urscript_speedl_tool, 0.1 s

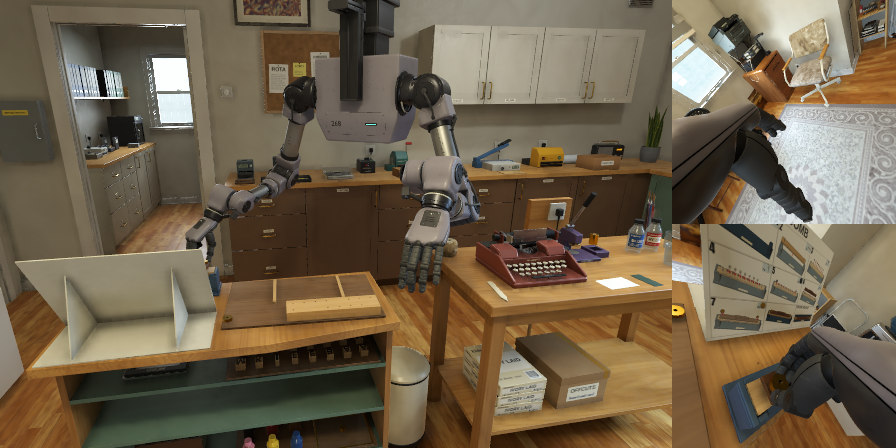R -444 512 1237, 1 100 0, -70 0 -71, 18, tips 14 29 124, 22 63 125, 5 61 125, -12 43 56, -28 40 50. L 166 353 772, 0 100 0, 49 0 87, 96, tips 15 12 123, 26 -105 124, 5 -106 125, -16 -106 122, -40 -102 103. Base. Camera 1478, 0 30 95, 100 1 0

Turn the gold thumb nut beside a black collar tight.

speedl(in_tool([-0.004, 0.001, 0.001, 0.02, -0.03, 1.01]), a=5) # right
rq_move(246) # right
set_thumb([0.000, 0.000, 0.000]) # right
set_index([0.000, 0.000, 0.000]) # right
set_middle([0.000, 0.000, 0.000]) # right
set_ring([0.000, 0.000, 0.000]) # right
set_little([0.000, 0.000, 0.000]) # right
speedl(in_tool([0.000, 0.000, 0.000, 0.00, 0.00, 0.00]), a=5) # left
rq_move(0) # left
set_thumb([0.000, 0.000, 0.000]) # left
set_index([0.000, 0.000, 0.000]) # left
set_middle([0.000, 0.000, 0.000]) # left
set_ring([0.000, 0.000, 0.000]) # left
set_little([0.000, 0.000, 0.000]) # left
set_base([0.000, 0.000, 0.00])
